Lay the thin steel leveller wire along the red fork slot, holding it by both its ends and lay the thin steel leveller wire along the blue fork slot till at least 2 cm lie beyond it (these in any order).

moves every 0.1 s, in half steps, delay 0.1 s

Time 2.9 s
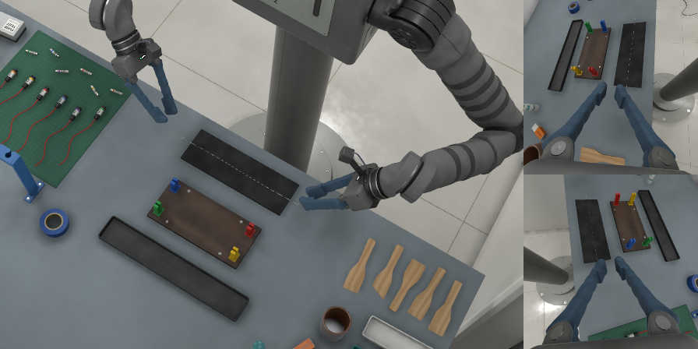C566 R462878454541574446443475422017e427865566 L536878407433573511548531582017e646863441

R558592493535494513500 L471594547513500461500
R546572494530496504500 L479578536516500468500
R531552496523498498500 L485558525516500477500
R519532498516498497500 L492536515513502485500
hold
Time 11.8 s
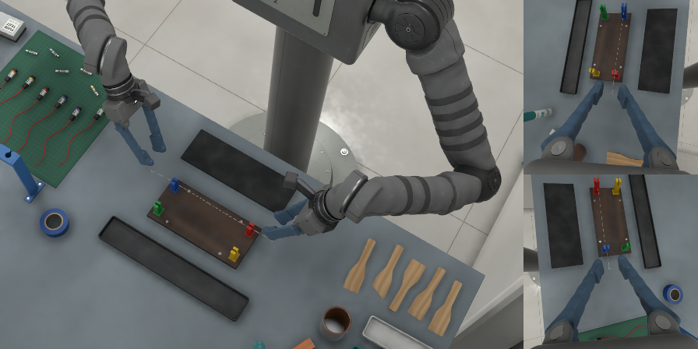C566 R454876431532584456449476418030e413857532 L519875391447584508551524582030e624858411

L500490500
hold
hold
hold
hold
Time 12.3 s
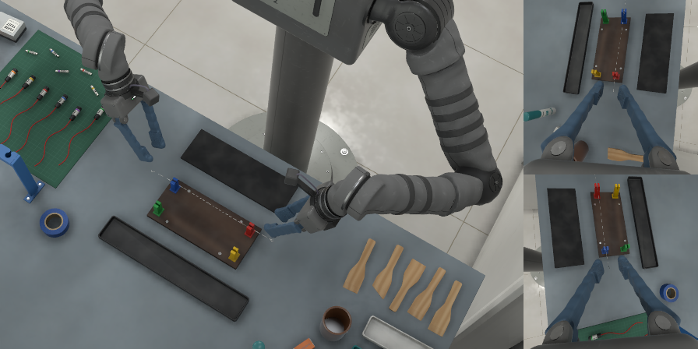C566 R454872431532584456449476417030e412856530 L520872391447584509551524582030e624857409

hold
hold
hold
hold
hold
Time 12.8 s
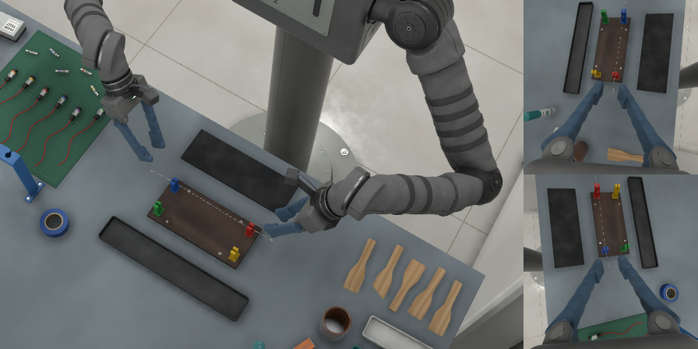C566 R454872431532584456449476417030e412856530 L520872391447584509551524582030e624857409

done
